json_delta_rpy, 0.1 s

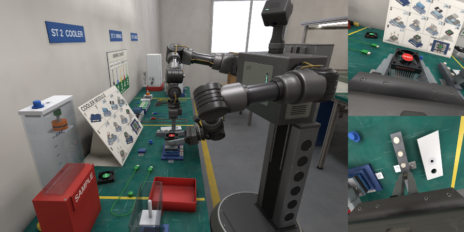R 475 -190 50, 0 -1 -100, -26 -97 1, 10. L 523 -21 71, 94 -26 -21, -26 -97 0, 65. Base. Camera 701 826 506, -21 -91 -35, -97 22 -1

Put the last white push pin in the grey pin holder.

{"right": {"position": {"x": -0.4, "y": 0.2, "z": -2.8}, "grip": 0.22}, "left": {"position": {"x": 0.1, "y": -0.2, "z": -0.3}, "grip": 0.73}}
